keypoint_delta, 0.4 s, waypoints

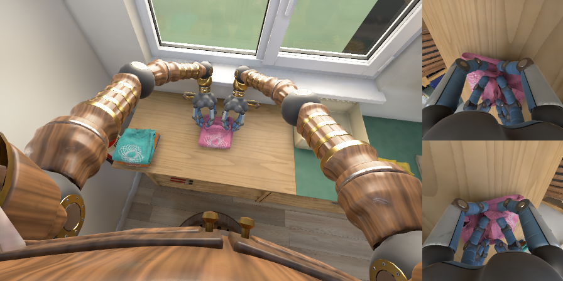R 108 890 562, -15 87 -47, -78 -40 -48, 34, tips 0 -27 179, 27 0 179, 0 27 179, -27 0 179. L -36 890 585, -2 87 -50, -59 39 71, 35, tips 0 27 179, 27 0 179, 0 -27 179, -27 0 179. Base. Camera 1776, 0 88 47, 100 0 0

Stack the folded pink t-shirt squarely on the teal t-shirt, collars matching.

R501476497514515602518548597t500500500m500500500r500500500 L499477498519514602513548598t500501500i500500500m500500500r500500500 B500500500
